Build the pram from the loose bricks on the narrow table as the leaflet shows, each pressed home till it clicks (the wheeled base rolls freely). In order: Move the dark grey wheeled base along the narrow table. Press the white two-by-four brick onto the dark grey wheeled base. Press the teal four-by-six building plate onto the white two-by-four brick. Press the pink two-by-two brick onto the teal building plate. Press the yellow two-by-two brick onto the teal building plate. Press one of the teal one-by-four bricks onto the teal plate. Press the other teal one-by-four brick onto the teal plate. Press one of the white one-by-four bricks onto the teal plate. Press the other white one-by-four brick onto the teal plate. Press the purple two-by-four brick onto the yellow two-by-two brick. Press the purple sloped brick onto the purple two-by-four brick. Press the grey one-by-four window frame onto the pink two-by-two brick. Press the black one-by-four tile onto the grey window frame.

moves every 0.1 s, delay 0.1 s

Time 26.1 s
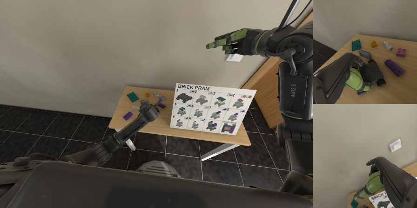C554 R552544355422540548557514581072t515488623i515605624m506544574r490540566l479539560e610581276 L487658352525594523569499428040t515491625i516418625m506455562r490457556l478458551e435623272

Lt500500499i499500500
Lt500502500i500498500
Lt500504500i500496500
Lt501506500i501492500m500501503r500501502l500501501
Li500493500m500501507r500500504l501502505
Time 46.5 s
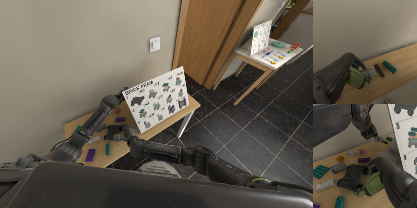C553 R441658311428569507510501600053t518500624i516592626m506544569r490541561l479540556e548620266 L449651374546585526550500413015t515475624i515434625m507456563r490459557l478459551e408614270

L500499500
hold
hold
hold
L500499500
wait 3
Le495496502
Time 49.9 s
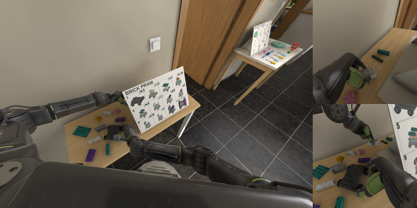C554 R441658311428569507510501599053t517500624i516592626m506544569r490541561l479540555e548620266 L442651367541591500501500400016t515475624i515434625m507455562r490458556l478459551e383572288

Rm500500499r500501498l500500499 L492496491500518505500
Rm500500498l500500499 L493496490500518504500
L494494489501519504500
Rm500501499r500500499l500500499 L495491487501519503500
Rm500501499 L496486483501519502500
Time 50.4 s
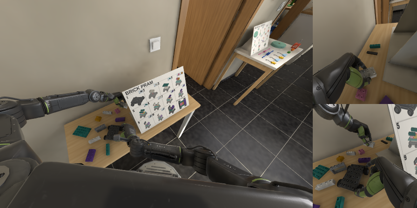C554 R441658310428569507510501599053t517500624i516592626m506544566r490542559l478540554e548620266 L438649362531594489467500406016t515475624i515434625m507455562r490458556l478459551e381568287

L496482479500519500500
Rm500500499r499501499l500501499 L498474472498517497500
L500469466496515494500
L498476462494515493500
L496488462493516493500
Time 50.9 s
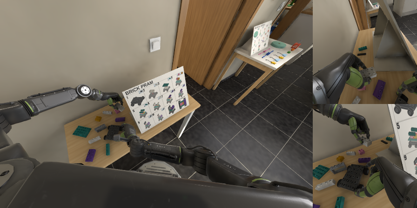C554 R441658311428569507510501599054t517500624i516592626m506544565r490542558l478541553e549620266 L436637348531592476439500420016t515475624i515434625m507455562r490458556l478459551e375564278

L495500468494517495500
L493509473496518498500
L493513477498519499500
L494513480498519499500e505505508
L495512481498518500500
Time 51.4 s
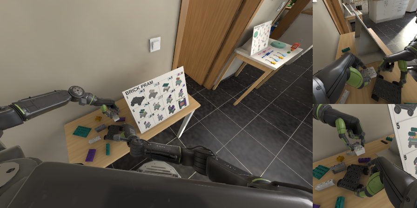C553 R441658311428569507510501599054t517500624i516592626m506544565r489542558l478541553e549620266 L433640331525588460417499445016t515475624i515434625m507455562r490458556l478459551e375566277

L495510482499518500500
L497509481499519500500
L498507482499519499500
L499505483498519499500
L500504484498518499500
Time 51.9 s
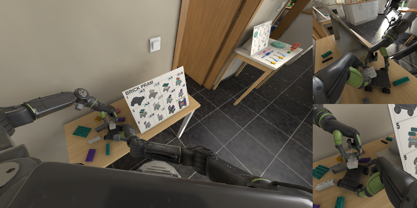C553 R441658311428569507510501599054t517500624i516592626m506544565r489542558l478541553e549620266 L430645321511587452403499477016t515475624i515434625m507455562r490458556l478459551e378570281

L501503484498518500500
L501504484498518500500
L502505487499515499500
L501507490499511499500
L501504494499506500500
